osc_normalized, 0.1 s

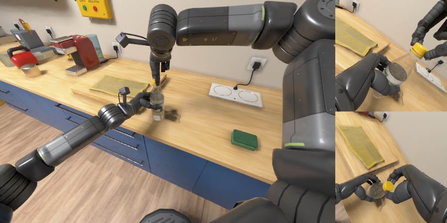R 525 -164 217, 0 0 -100, 97 -24 0, 25, tips 15 26 124, 24 67 126, 6 66 125, -10 40 58, -21 40 53. L 532 -164 98, -8 -93 -37, -100 9 0, 54, tips 14 -7 124, 21 -75 125, 4 -77 125, -12 -76 122, -28 -73 109. Head -22 42. Camera 89 -32 480, 66 -28 -70, -37 -93 1

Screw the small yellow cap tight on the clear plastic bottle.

[-0.002, 0.002, 0.000, 0.004, 0.002, -0.247, 0.79, 0.000, 0.000, 0.000, 0.000, 0.000, 0.000, 0.000, 0.000, 0.000, 0.000, 0.000, 0.000, 0.000, 0.000, 0.000, 0.000, 0.000, 0.000, 0.000, 0.000, 0.000, 0.19, 0.000, 0.000, 0.000, 0.000, 0.000, 0.000, 0.000, 0.000, 0.000, 0.000, 0.000, 0.000, 0.000, 0.000, 0.000, 0.000, 0.000]
